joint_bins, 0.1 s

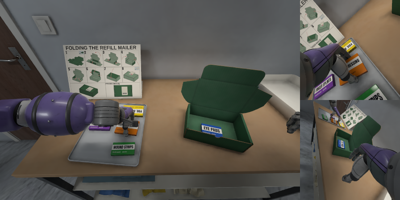R joints 89 77 -61 76 123 -74 -70, 482 -418 134, 4 8 -100, 46 88 9, 64, tips 15 7 124, 21 86 126, 4 86 126, -13 88 121. L joints 91 60 -89 127 31 -74 83, 459 193 20, -2 0 -100, -99 -11 2, 70, tips 15 -3 124, 21 -87 125, 4 -88 125, -12 -88 121. Torso joints 433. Base. Head 14 42. Camera 167 20 473, 72 18 -67, 24 -97 0

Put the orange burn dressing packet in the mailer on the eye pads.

128 128 128 128 128 128 128 171 128 128 128 128 128 128 128 128 128 128 128 128 129 128 129 129 129 127 128 145 128 128 128 128 128 128 128 128 128 128 128 128 128 128 128 128 128 128
